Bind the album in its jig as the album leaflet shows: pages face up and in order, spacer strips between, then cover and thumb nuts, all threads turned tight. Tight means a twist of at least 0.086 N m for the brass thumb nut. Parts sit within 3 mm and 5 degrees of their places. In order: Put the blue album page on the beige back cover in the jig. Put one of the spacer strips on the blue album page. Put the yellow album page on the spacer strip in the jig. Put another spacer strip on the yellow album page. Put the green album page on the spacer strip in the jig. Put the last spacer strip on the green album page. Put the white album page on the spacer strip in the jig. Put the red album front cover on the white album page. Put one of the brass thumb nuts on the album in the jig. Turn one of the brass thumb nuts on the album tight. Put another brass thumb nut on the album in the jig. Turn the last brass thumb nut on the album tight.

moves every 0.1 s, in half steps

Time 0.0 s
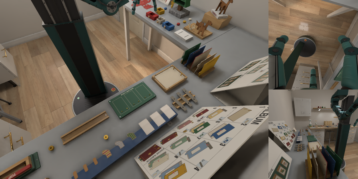C555 R514594476500600500529500404147t500416653i573542653m427542653e468571435

hold
R500502496504500498500t500506500i495497500m505497500
R498504492510502497500t500512500i490494500m510494500
R497508479520504495500t500511500i490494500m510494500
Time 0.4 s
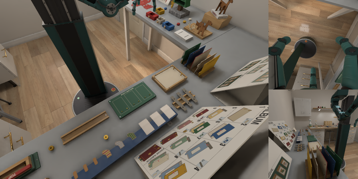C555 R514594475502600505528504404133t500425653i565538653m435538653e468573434

R493512463530504492500t500509500i491495500m509495500
R483518439539504485500t500506500i491495500m509495500
R470520417548504481500t500505500i491495500m509495500
R458520400550502475500t500505500i491495500m509495500
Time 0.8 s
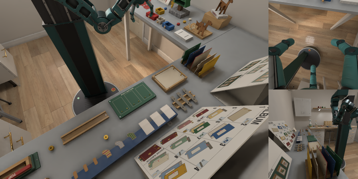C555 R511597465512595530527526407114t500433653i556532653m444532653e458587419

R450518395546502471500t500507500i491495500m509495500
R445518393540502469500t500508500i490494500m510494500
R446516395536504469500t500508500i490494500m510494500
R444514396531508469500t500508500i490494500m510494500
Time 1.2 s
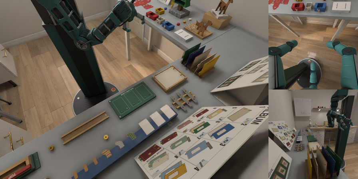C555 R500600441535574558534547419087t500443653i543525653m457525653e434602403

R445514398529512468500t500508500i490494500m510494500
R448514408525514470500t500508500i489494500m511494500
R452512421523516473500t500509500i489494500m511494500
R464506440516514479500t500512500i489494500m511493500
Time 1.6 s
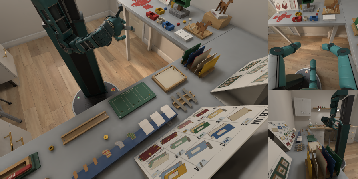C555 R489602423555553564536554424061t500454653i530517653m470517653e413606402

R476504461511510486500t500512500i489493500m511493500
R489504478505506493500t500513499i488493499m512493499
Rt500513499i489494499m511494499
Rt500513500i495497500m505497500
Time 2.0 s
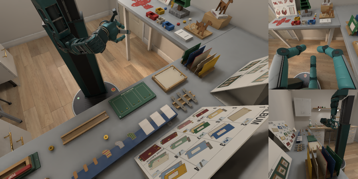C555 R487602419560548564536555425029t500470652i517510652m483510652e408607404

Rt500512500i496498500m504498500
Rt500509500i499499500m501499500
Rt500508496i486492493m514492493
Rt500502500i499499500m501500500
